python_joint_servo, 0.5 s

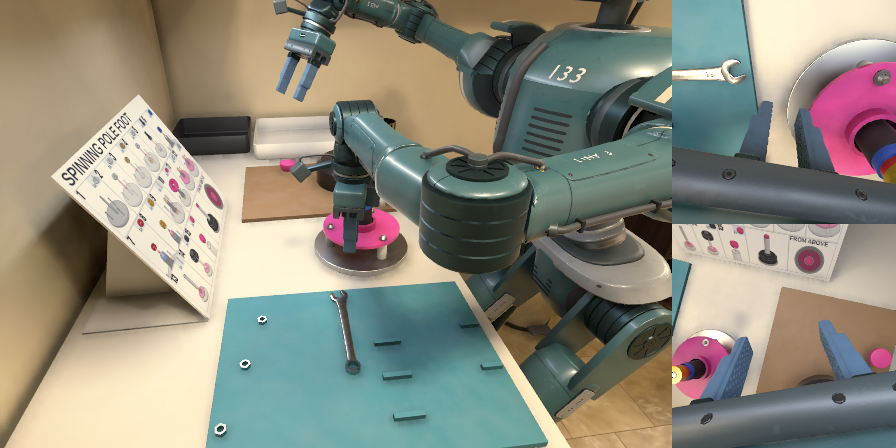R joints 126 72 -107 112 -81 74 15, 474 -302 273, 46 21 -86, 43 -90 1, 66. L joints 87 16 -91 101 -94 89 68, 398 -2 86, 0 0 -100, -30 -95 0, 24. Torso joints 364. Base. Camera 517 580 477, -14 -85 -52, -99 16 0
right.servo_j([2.205, 1.265, -1.860, 1.958, -1.418, 1.285, 0.262])
right.gripper.move(0.066)
left.servo_j([1.517, 0.276, -1.591, 1.766, -1.634, 1.549, 1.181])
left.gripper.move(0.024)
torso.move(0.364)
base.move(0.000, 0.000, 0.000)

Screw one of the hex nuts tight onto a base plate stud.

left.servo_j([1.505, 0.350, -1.587, 1.459, -1.638, 1.523, 0.882])
